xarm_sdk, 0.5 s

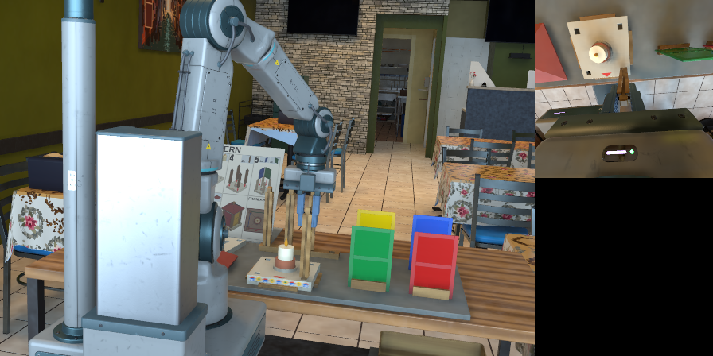R 348 -180 171, 1 0 -100, -2 -100 0, 20. Base. Camera -994 -339 504, 97 18 -17, 20 -98 5
arm.set_servo_cartesian([347.8, -180.5, 170.8, 179.9, -0.5, -1.2])
arm.set_gripper_position(152)
base.move(0.0, 0.0, 0.0)

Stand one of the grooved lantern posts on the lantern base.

arm.set_servo_cartesian([348.0, -180.4, 165.9, 179.8, -0.5, -1.3])
arm.set_gripper_position(291)
